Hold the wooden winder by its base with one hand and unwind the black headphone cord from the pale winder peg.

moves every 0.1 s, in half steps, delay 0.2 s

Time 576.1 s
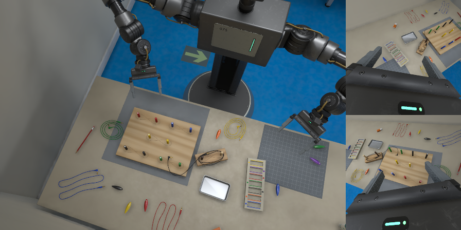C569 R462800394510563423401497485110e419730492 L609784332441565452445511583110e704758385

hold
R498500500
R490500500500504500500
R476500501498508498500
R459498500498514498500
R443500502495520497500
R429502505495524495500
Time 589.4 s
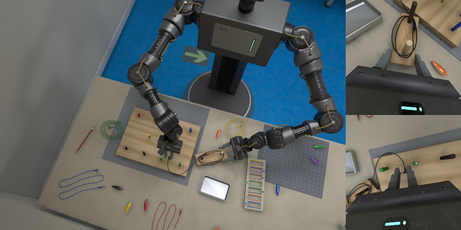C569 R484854333488593464404499530018e457780406 L551865339427567485479500598060e661802361

R500536498
R500528498
R500516498
hold
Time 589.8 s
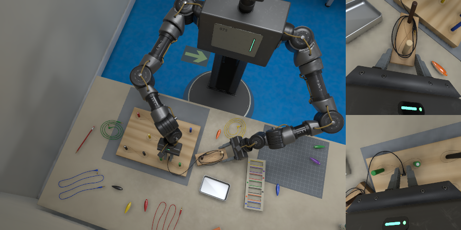C569 R483860332488593465405499530018e458784406 L551865339427567485479500598060e661802361

R500500500
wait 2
R500500500
R500502500
R500504500
R500506500
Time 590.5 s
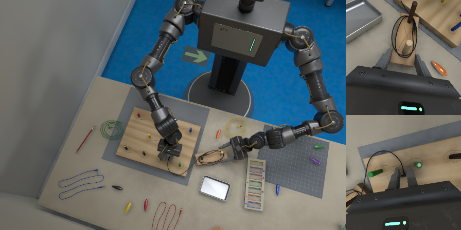C569 R483862332488593465405499530018e459785406 L551865339427567485479500598060e661802361

R500506500
R500506502
R500506502
R500508502
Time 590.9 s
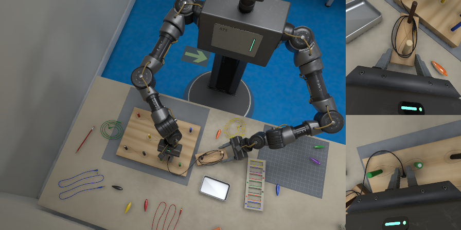C569 R483863332488593465405500530018e459785406 L551865339427567485479500598060e661802361

R500500500 L500500500500500500500
hold
hold
hold
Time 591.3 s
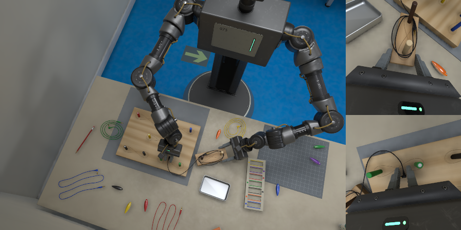C569 R483863332488593464405500530018e459785406 L551865339427567485479500598060e661802361

hold
hold
R500500502500500500482
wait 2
R498500500
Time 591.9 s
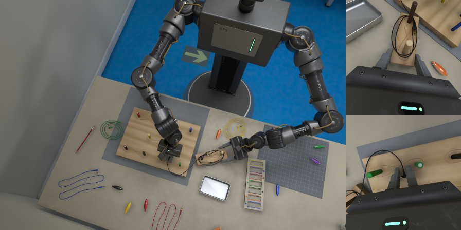C569 R484863332489593464405500530007e459785406 L551865339427567485479500598060e661802361

hold
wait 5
R500498500
R500496500
R500486500
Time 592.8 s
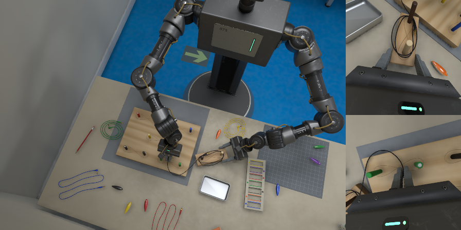C569 R483863332488593465405499530006e459785406 L551865339427567484479500598060e661802361

R500468500
R500446500
R502428502e493448495
R505418505e494426493
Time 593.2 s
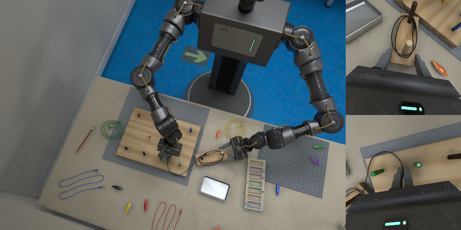C569 R483857332488593464405500530006e458782406 L551865339427567484479500598060e661802361

R510420508e495420495
R510438508e501432496 Le500498500
R507468505e505460495
R502490502
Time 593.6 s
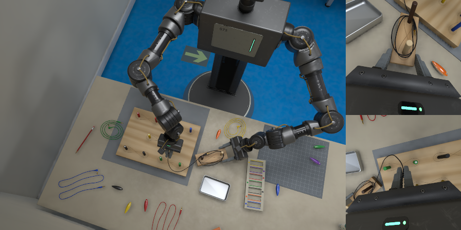C569 R485841333488593464405499530006e457768405 L551865339427567484479500598060e661802361

hold
hold
hold
R508484500496498501500e500482500
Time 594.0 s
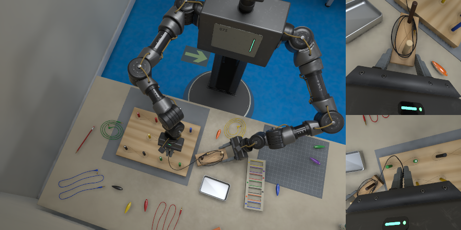C569 R485841333488593465405499530006e457766405 L551865339427567484479500598060e662802361

R516466501494498501500e500464502
R527442503488498502500e503436504
R538424506486496503500e509428502
R550412516482496504500e513416505
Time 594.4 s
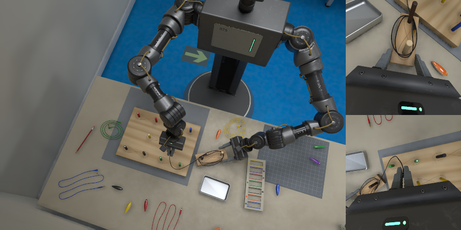C569 R489833334488590459404500529006e458759405 L551865339427567485479500598060e661802361

R559406527480496504500e520406508
R565408536478496504500e529402510
R565412539480494504500e540396514
R566414541481494506500e550398516
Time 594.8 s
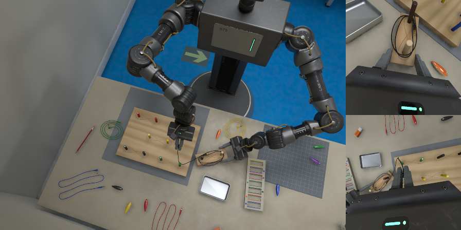C569 R502814339486583446403501526006e461741407 L551865339427567485479500598060e661802361

R566412543481496506500e561396520
R567414545480496504500e573394528
R569414545480494504500e581394534
R575418546484494503500e578416531
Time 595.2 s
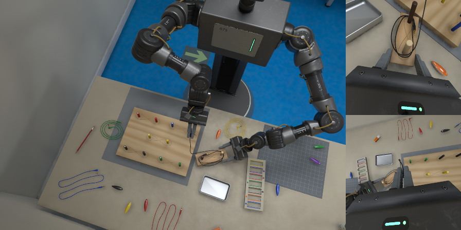C569 R513799347486575436403501523006e473719411 L551865339427567485479500598060e661802361

R579426545488492502500e570442522
R589432535490490502500e569454518
R594438521492490502500
R598440500494490501500
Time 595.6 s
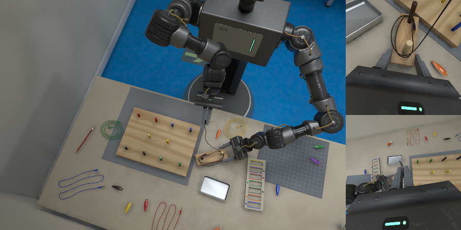C569 R530783355488568428401500517006e488705416 L551865339427567484479500598060e661802361

R598440480496488501500
R589440455496488499500
R575438437494488499500
R555438421492488500500
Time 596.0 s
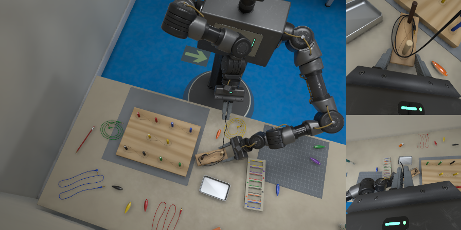C569 R551769350493565425400500509006e501701418 L551865339427567484479500598060e661802361

R538438408492488500500e523508493
R512440401494488499500e507510492
R489436400494488499500
R464436407492488500500
